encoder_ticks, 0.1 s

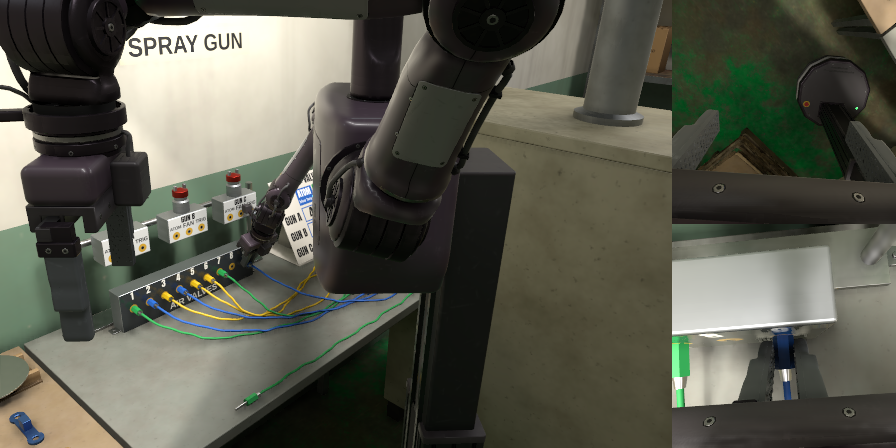R joints -18 84 -40 72 -6 -7 124, 308 -699 68, 35 -35 -87, -70 -71 0, 16. L joints 15 147 2 112 -84 58 109, 331 389 605, 0 0 -100, 0 -100 0, 110. Torso joints 903. Base. Camera 170 815 846, -8 -91 -40, -100 7 3
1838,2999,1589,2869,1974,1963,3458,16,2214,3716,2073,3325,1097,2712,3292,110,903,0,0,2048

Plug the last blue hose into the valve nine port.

1839,2997,1590,2867,1973,1963,3456,0,2213,3716,2074,3325,1098,2712,3293,110,903,0,0,2048
